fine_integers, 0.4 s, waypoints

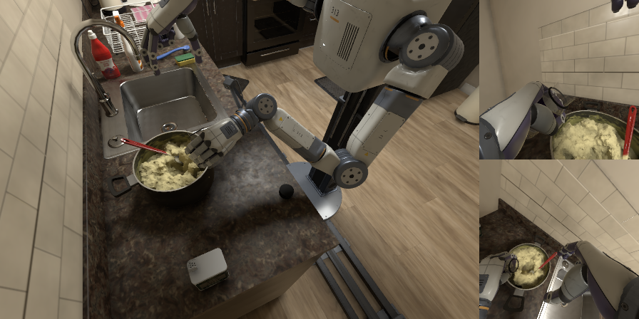R 625 27 382, 0 0 -100, 100 0 0, 84, tips 15 -2 124, 23 96 125, 6 97 125, -10 40 66, -21 39 59. L 659 128 193, 76 -17 -62, -57 -63 -52, 0, tips 16 -39 120, 21 -52 122, 4 -46 121, -12 -48 121, -27 -63 109. Camera 680 530 648, -23 -57 -79, -92 39 -2
62478,2694,38246,-22187,-22237,9,8364,1531,-228,12408,2347,9620,12541,601,9653,12534,-1011,4002,6609,-2134,3895,5935,65883,12812,19303,-23519,12153,-12396,0,1605,-3928,12012,2073,-5220,12190,410,-4564,12067,-1155,-4787,12060,-2737,-6326,10923

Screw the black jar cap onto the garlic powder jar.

54342,11330,34875,-18570,-25350,-17,8355,1524,-230,12404,2416,9643,12539,607,9697,12535,-1012,4004,6660,-2089,3892,5951,53946,751,21510,-25142,13322,-18092,0,1873,-6539,10852,1988,-3946,11677,427,-4447,12001,-1127,-4595,11988,-2776,-6122,10901
